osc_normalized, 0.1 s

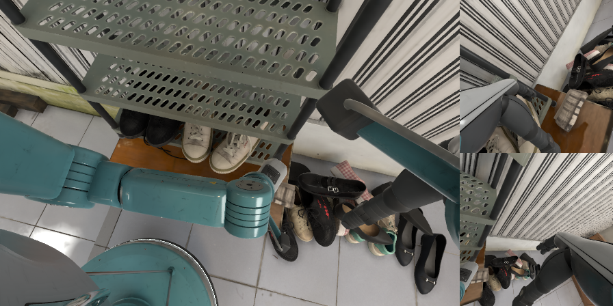R 503 18 766, 0 0 -100, 100 0 0, 96, tips 15 -12 123, 21 106 124, 4 106 125. L 473 127 463, -4 7 -100, -93 -37 1, 96, tips 15 12 123, 21 -106 124, 4 -106 125. Camera 321 69 997, 22 29 -93, 85 -52 4

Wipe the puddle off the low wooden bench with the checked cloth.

[0.000, 0.000, 0.000, 0.000, 0.000, 0.000, -1.00, 0.000, 0.000, 0.000, 0.000, 0.000, 0.000, 0.000, 0.000, 0.000, 0.062, -0.038, -0.116, 0.021, 0.021, 0.103, -1.00, 0.000, 0.000, 0.000, 0.000, 0.000, 0.000, 0.000, 0.000, 0.000]
